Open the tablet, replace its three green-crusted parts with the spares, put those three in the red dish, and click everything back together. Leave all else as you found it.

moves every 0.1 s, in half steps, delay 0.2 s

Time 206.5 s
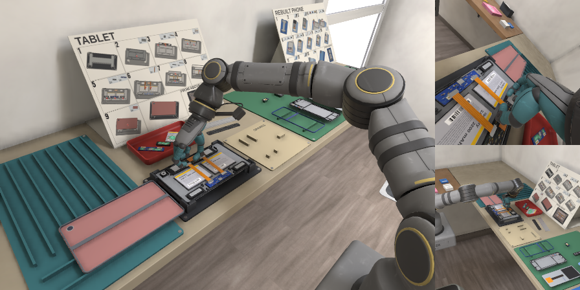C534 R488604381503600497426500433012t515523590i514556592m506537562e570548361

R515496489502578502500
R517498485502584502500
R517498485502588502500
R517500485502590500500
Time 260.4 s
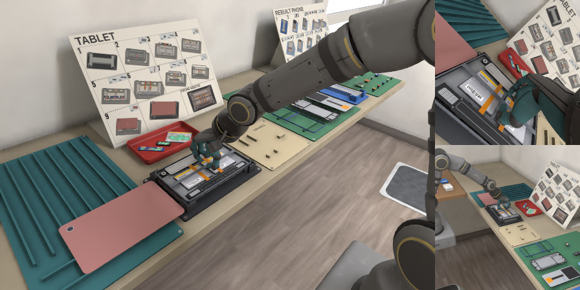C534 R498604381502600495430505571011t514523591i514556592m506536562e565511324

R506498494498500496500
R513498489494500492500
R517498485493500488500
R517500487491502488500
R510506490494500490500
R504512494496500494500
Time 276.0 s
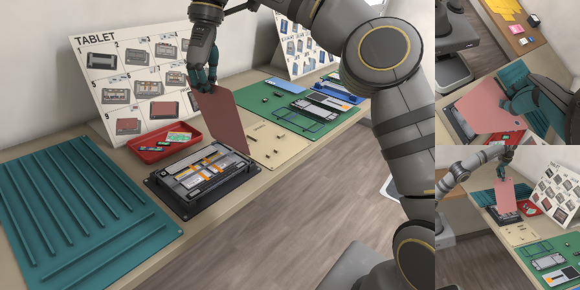C534 R501554381523594524451532419000t513534603i517543605m504541605e556527345

R515506515i502485493
hold
hold
Ri499488494m500491495
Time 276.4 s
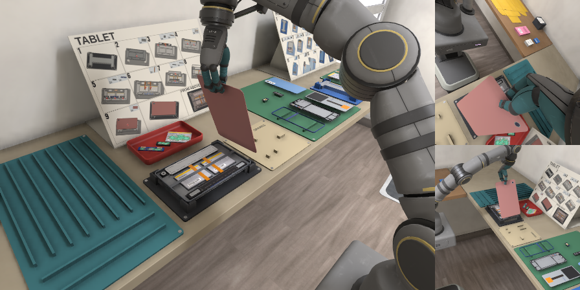C534 R505556386523594525455533417000t513534604i516543605m504541605e557529347

hold
Ri498490495
hold
R500500498
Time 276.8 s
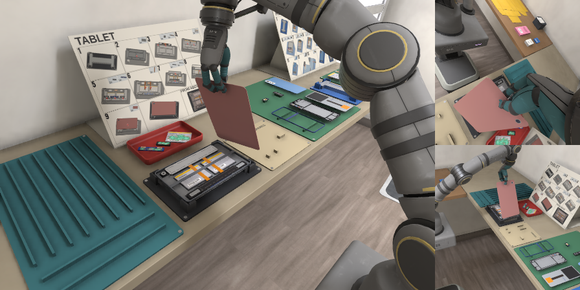C534 R505556386523594525455533417000t512534604i518542605m501541605e557529347

Ri499488493m503492495
hold
R500498500
Ri497492496m498490494
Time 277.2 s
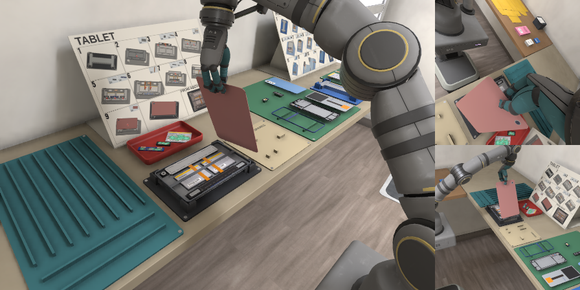C534 R505556385523594525455533417000t513534604i520542604m506542605e558529347

hold
hold
R500502502504512508500i498489495
R500504502509524516500
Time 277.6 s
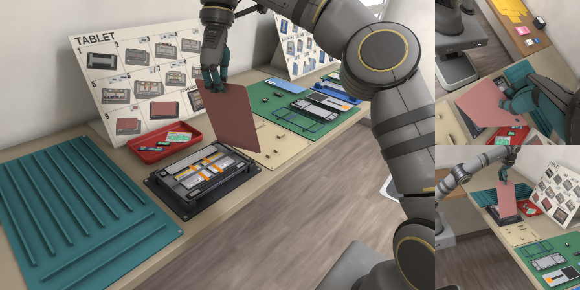C534 R505556385523594525455533417000t513534604i518543604m504542605e557529347

R502504502511532523500
R502506502513536525500
R500506502513536525500
R500506504513536523500
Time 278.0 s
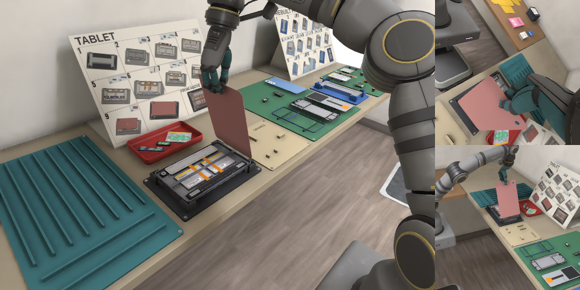C534 R505557386517595527440532427000t513535604i517544604m504542605e567523344

R500506502509526516500
R502508502
hold
R500502500500500502500
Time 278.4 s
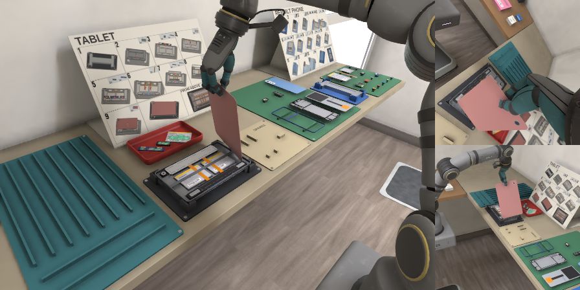C534 R505558386513594530426529439000t513535604i517544604m504542605e573519339

hold
R500502502
hold
hold
Rt500511496i500494498m500495498
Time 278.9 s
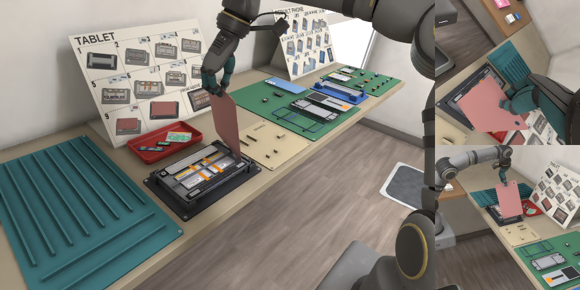C534 R505558386511595530425528440000t513534604i517544605m504542605e574518338

Rt500499500i500499500m500499500
R502500502i500501500m500501500
Rt500499500i500502500m500502500
Rt500499500i500503500m500503500
Rt500498500i500503500m500503500
Rt500491500i500509500m500511500
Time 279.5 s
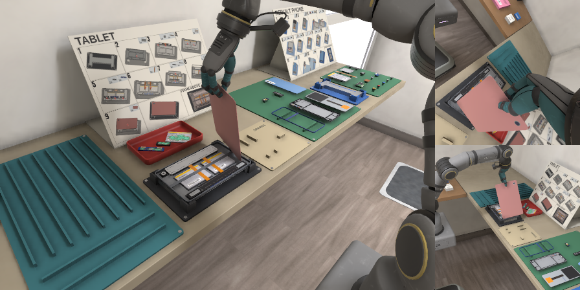C534 R505558386512595530425528440000t513532604i517546605m504543605e574518338

Rt500486500i500514500m500516500
Ri501513500m500514500
Rt500492500m500509500
hold
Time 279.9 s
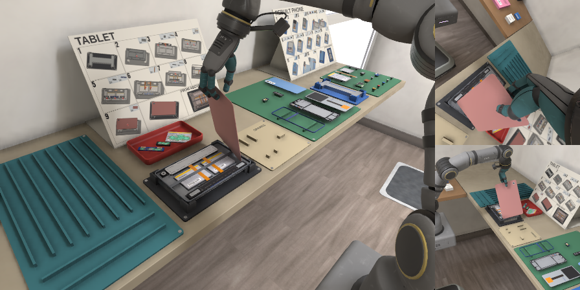C534 R505559386512595530425528440021t513523604i517556605m504556605e574518338

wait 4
R502500502
R500500500500500498500
R494502496500500492500
R483506485499498488500
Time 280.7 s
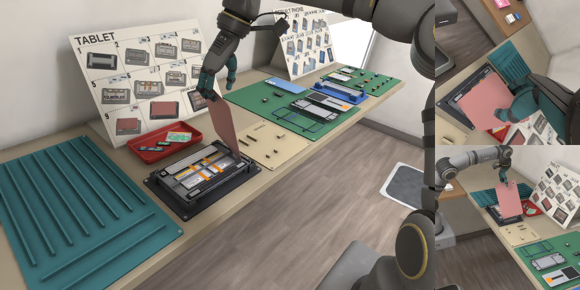C534 R505558386512595530426528440032t513517604i518562605m504562605e574518338

R471514475499498486500
R460524464499498486500
R450536456499498486500
R444548449499498486500
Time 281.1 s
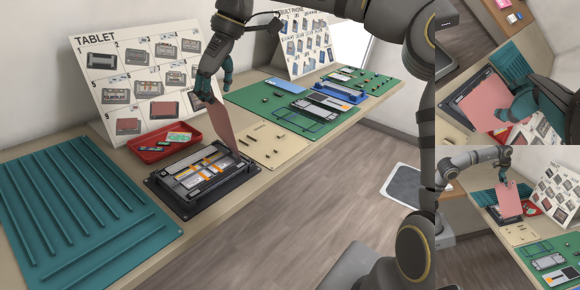C534 R502560384517594530428533439032t513517604i518562605m504562605e570519339

R442562447499498486500
R444572447499498486500
R446582451499498484500
R452588456
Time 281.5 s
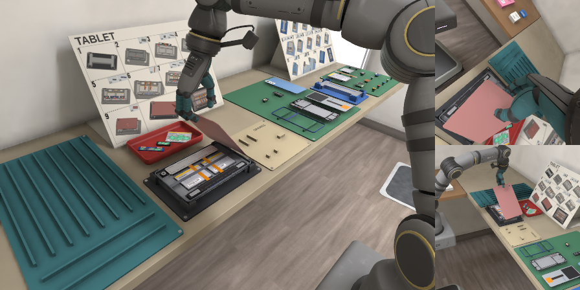C534 R494567377524592530431538438032t513517604i518562605m504562605e565520340

R460592462500500492500
R467590468
R475586475
R481578481
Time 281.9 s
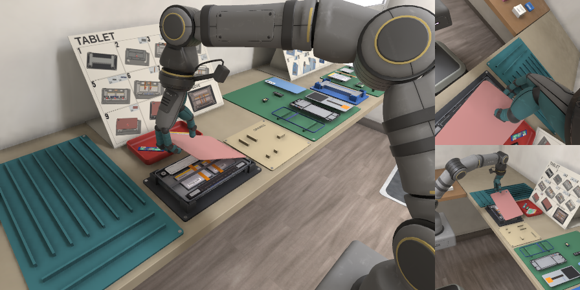C534 R486581369531591529435543437032t513517604i518562605m504562605e558523342

R489566487e493518518
R492552492500498502500e495516516
R494538494
R494526494
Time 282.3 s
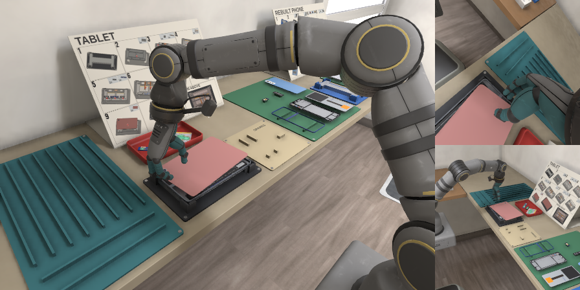C534 R482595365532590529435543438032t513517604i518562605m504562605e555527344

R492518494
R492514494
R492512494
R492508494
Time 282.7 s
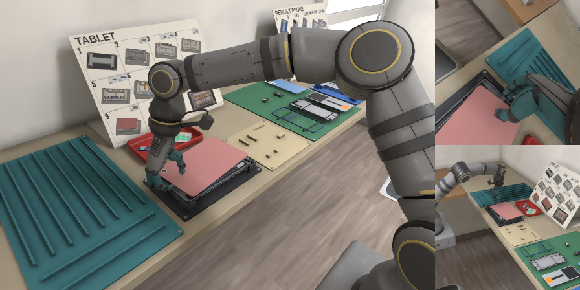C534 R481601364531590530435543437032t513517604i518562605m504562605e554529345

R492504492
R492500492
R496494496
hold
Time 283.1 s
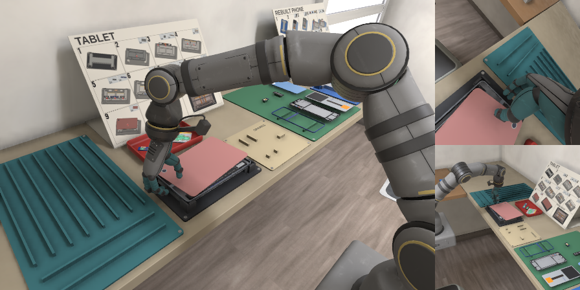C534 R480602363531590530435543437032t513517604i518562605m504562605e552529345

R500494500
hold
hold
hold
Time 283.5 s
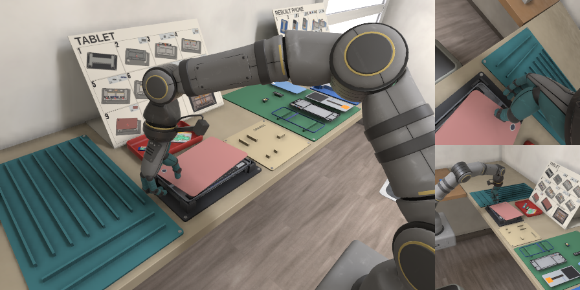C534 R479601362531590530435543437032t513517604i518562605m504562605e552529345

R502492502
R502486502
R500482502
R502482504
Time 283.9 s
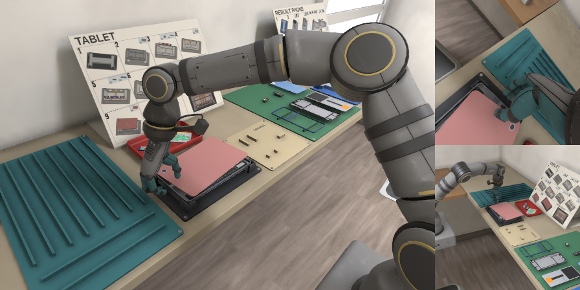C534 R479601362531590530435543437032t513517604i518562605m504562605e552529345

R505484516
R512488535498500502500
R519492557496500504500
R524494577494500506500
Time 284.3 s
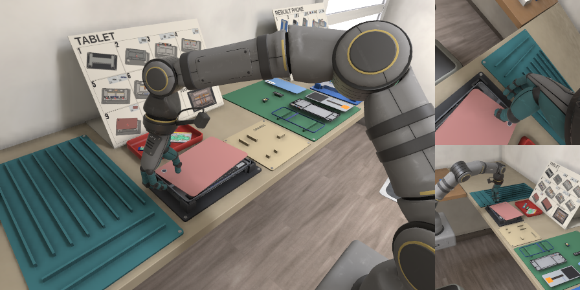C534 R480598364531591529435542437032t513517604i518562605m504562605e553528345

R529496596
R535496608496500506500
R538498618496502506500
R540500620494500506500
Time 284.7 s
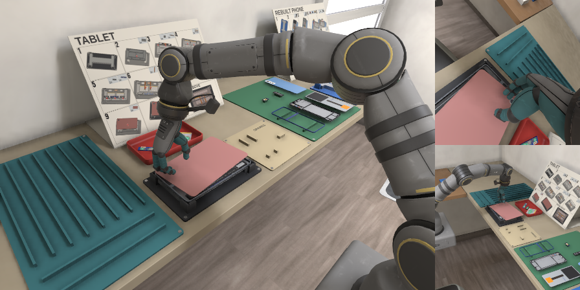C534 R484597379528592527434538436032t513517604i518562605m504562605e555533349

R538502620494500506500
R536502616496500506500
R531502600496500506500
R526504583
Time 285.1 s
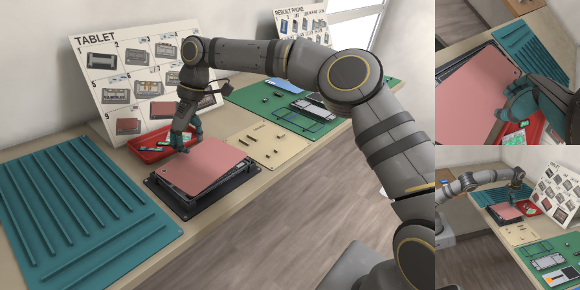C534 R490597396525594523432534435032t513517604i518562605m504562605e554540354

R521506559498500504500
R514504533
R509502514
hold
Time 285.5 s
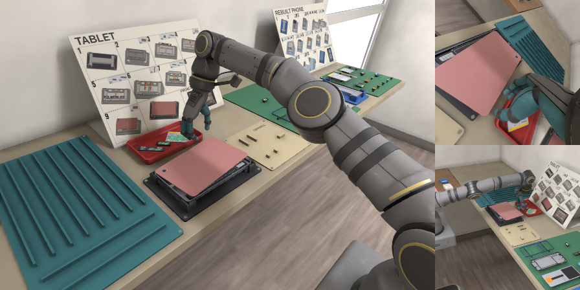C534 R494598409522595521432530434032t513517604i518562605m504562605e546554356

hold
hold
R502498502502518498500
R506500502502538498500
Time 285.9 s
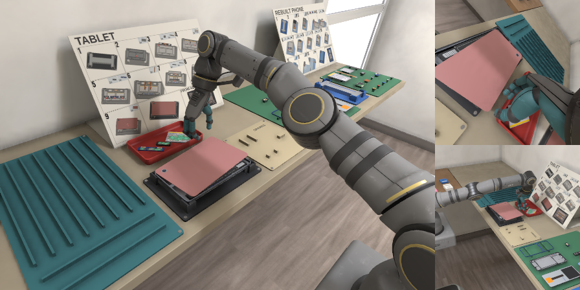C534 R495598410522595521431530434032t513517604i518562605m504562605e544557356

R512502505502558498500
R516504503500568500500
R514506503500574500500
R512508503500574500500e550456496
